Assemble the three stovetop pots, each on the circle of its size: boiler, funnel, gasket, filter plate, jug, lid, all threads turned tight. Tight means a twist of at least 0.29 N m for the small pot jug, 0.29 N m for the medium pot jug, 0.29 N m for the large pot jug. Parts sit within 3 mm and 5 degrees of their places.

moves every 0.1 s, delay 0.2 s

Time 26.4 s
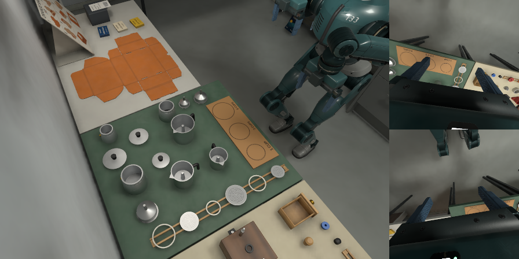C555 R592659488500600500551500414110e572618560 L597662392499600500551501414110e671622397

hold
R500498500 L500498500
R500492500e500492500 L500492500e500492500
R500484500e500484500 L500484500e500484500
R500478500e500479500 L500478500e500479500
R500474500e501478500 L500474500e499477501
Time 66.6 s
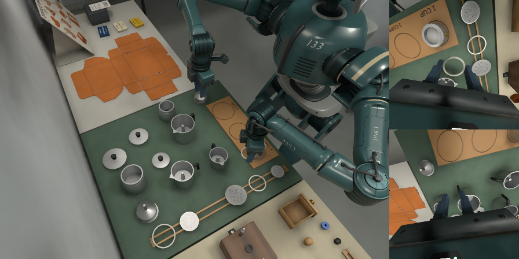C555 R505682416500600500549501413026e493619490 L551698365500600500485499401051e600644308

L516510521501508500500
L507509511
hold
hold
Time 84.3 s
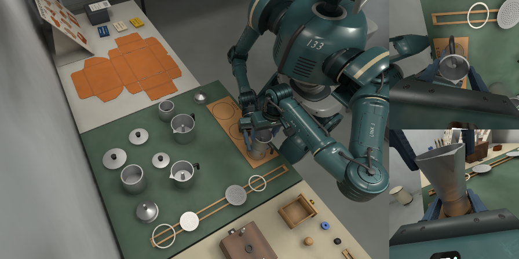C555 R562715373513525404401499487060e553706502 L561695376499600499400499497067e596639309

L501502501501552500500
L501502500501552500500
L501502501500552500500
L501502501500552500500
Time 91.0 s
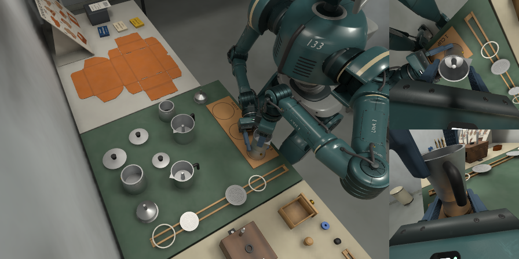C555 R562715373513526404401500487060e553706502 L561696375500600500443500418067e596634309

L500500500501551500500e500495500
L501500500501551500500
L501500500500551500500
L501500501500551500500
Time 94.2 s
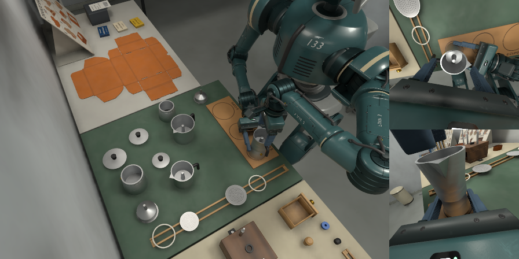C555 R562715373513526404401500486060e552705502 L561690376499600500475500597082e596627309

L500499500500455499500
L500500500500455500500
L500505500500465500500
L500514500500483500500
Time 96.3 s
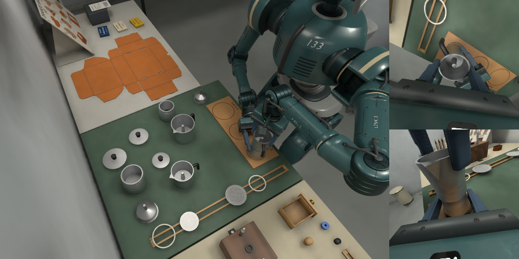C555 R562715373513525404401500486060e553706501 L561696376500600500440500580067e595629310

L500501500500545500500e499496501
L500501500501546500500
L500501500501546500500
L500501500501546500500
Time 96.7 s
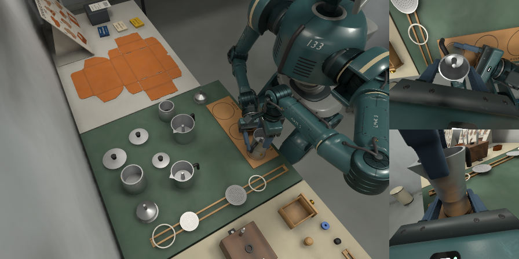C555 R562715373513525404401500487060e553706501 L561696376500600500504500600067e595628310

L500501500501542500500e500497501
L501501501501526500500
L501500501501509500500
hold
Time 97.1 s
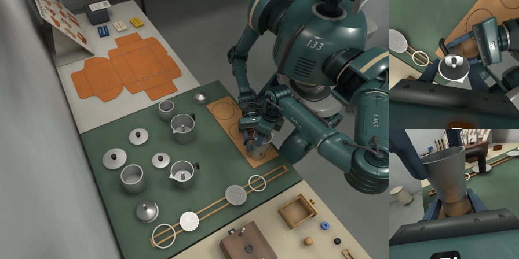C555 R562715373513526404401500487060e553706501 L561696375500600500555500583067e595627310

hold
L500500500501500500515
hold
L500500500
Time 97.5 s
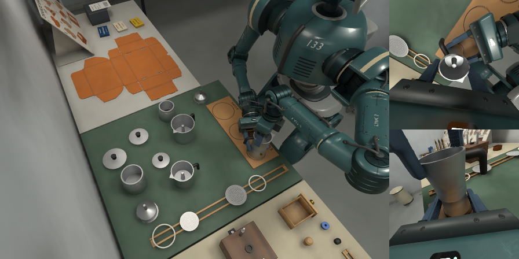C555 R562715373513526404401500487060e553706502 L561696376499600500558500581070e595627310

hold
L500494500
L500483500
L500481500500488499500
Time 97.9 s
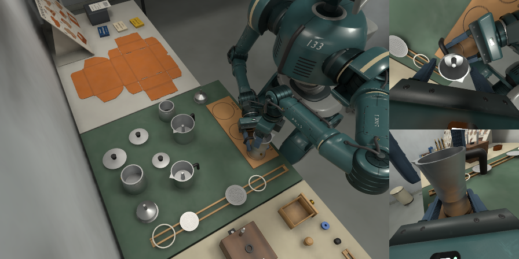C555 R562715373513526404401500486060e553706502 L561695376499600501558500581082e596627310

L500490500500467499500
L499498500500452500500
L500500500500447500500e500497500
L500500500500447499500
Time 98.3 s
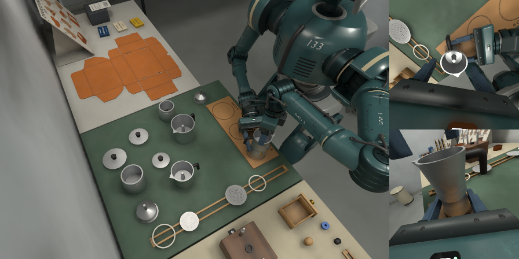C555 R562715373513526404401500486060e553706501 L561690376500600501529499596082e596624310

L500500500500447499500
L500501500499447499500
L500500500499447500500e499497500
L500500500500447500500
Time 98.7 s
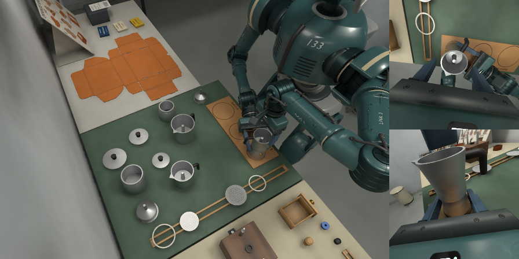C555 R562715373513526404401500486060e552705502 L561690375500600500443500582082e596624310

L500500500500447500500
L500500500500447500500
L500500500500447500500e500498500
L500500500500447499500
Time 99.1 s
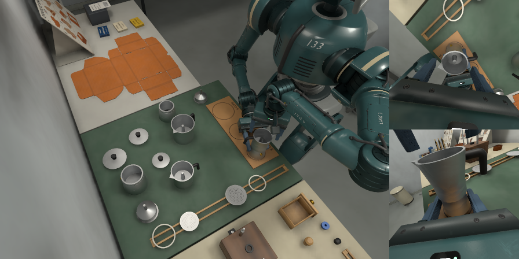C555 R562715373513526404401500486060e552706502 L561690376500600500401500517082e596624310

L500500500500447499500
L500500500500447500500e500500500
L500500500500447500500
L500500500500446500500e499497502
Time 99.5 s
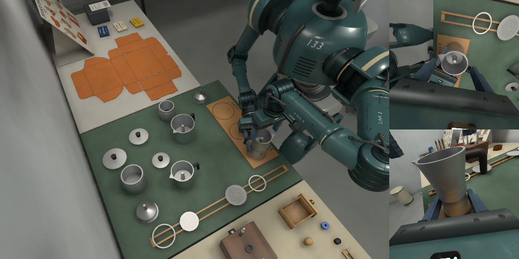C555 R562715373513526404401500486060e552706502 L561690376500600500419500441082e596624310

L500500500500447499500
L500500500500447499500
L500500500500446500500
L500500500500447500500e500498501
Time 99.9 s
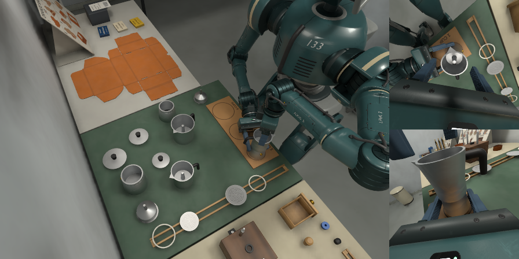C555 R562715373513526404401500486060e553706501 L561690376501600500486500401082e596623310

L500500500500447500500
L500505500500459500500
L500514500500480500500
L500517500
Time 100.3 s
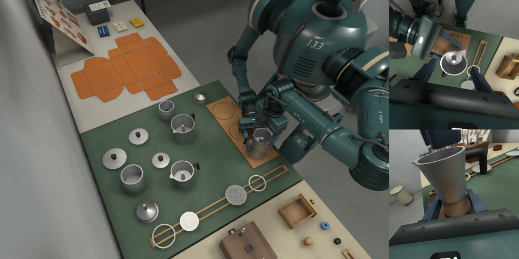C555 R562715373513526404401500486060e553706501 L561691376500600500556500417082e596623310

L500511500
L500505500
L500502500
hold
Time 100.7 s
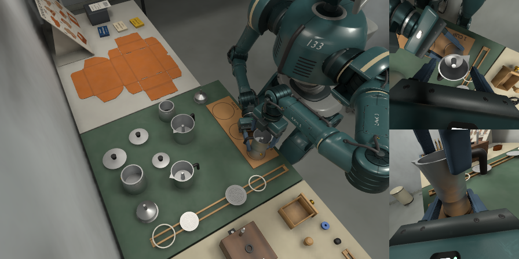C555 R562715373513526404401500486060e553706502 L561696376500600500560500420082e595626310

hold
L500500500500500500478
hold
hold
hold
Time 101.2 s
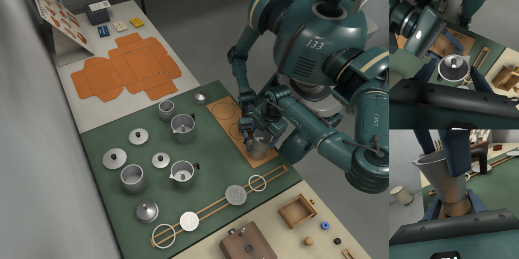C555 R562715373513526404401500486060e553706501 L561696376500600500559500420076e595627310

hold
hold
L500500500500511500492
L500500500500530500500e499496501
L500500500500544500500
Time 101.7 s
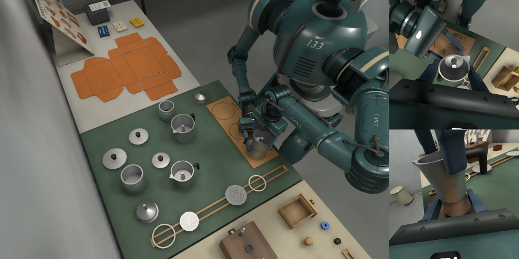C555 R562715373513525404401500486060e553706501 L561696376500600500559500420067e595627310

L500500500500548500500
L500500500500548500500
L500500500500549500500e500497499
L500500500501549500500
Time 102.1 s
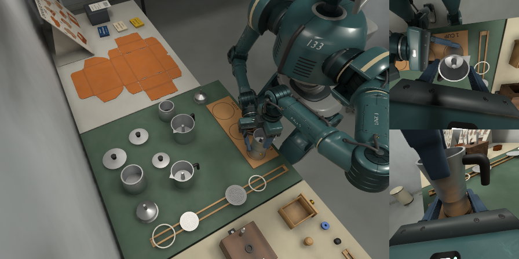C555 R562715373513525404401500486060e553706502 L561696376501600500498500400067e594626310

L500500500501548500500
L500500501500548500500e499497500
L500500501500549500500
L501500501501549500500
